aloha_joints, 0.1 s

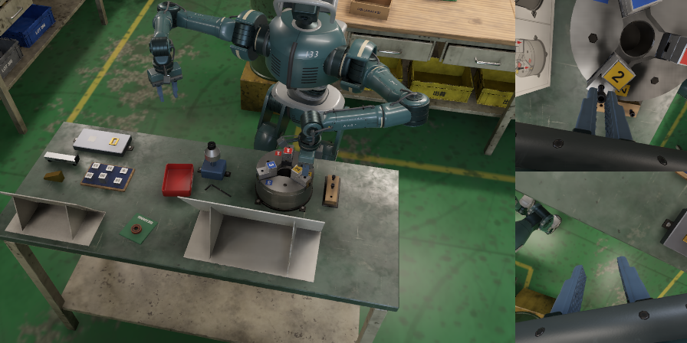R joints 121 85 -107 118 -82 100 -21, 350 -391 208, 1 0 -100, 81 -59 1, 42. L joints 109 46 -107 111 101 -83 -14, 425 184 166, -1 1 -100, -97 -24 0, 11. Torso joints 385. Base. Camera 1416 486 1326, -59 -29 -75, -44 90 1
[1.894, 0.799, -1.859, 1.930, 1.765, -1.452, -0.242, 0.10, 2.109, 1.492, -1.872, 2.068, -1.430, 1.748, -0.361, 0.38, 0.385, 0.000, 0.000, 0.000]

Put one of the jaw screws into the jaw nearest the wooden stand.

[1.890, 0.800, -1.861, 1.932, 1.761, -1.448, -0.241, 0.00, 2.109, 1.492, -1.872, 2.068, -1.430, 1.748, -0.361, 0.38, 0.385, 0.000, 0.000, 0.000]
